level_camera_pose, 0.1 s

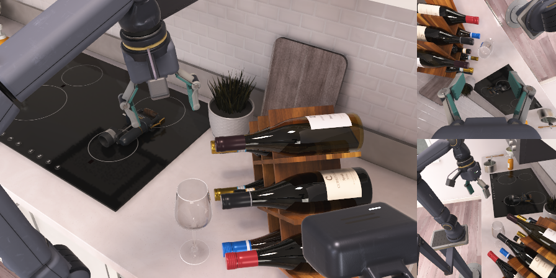R -71 416 564, 13 99 10, -95 15 -27, 86. Camera 863, 0 64 77, 100 0 0
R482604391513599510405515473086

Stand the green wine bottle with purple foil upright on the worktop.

R485608390523597496415518451079
